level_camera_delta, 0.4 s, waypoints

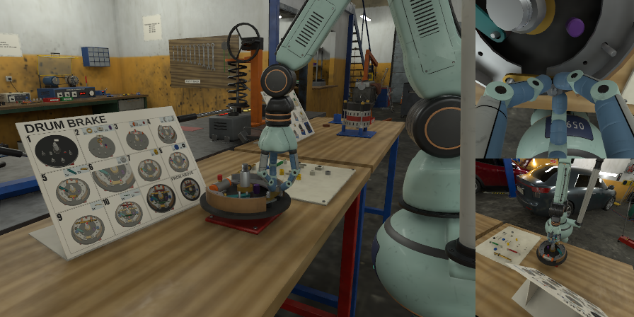R 93 272 784, 0 100 0, 82 0 57, 10, tips 0 -13 146, 11 1 145, -9 12 146. Base. Camera 355, 0 25 97, 100 1 0

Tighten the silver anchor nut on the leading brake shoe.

R501499499500499500506t500497500i504502500m497501500 B499500500
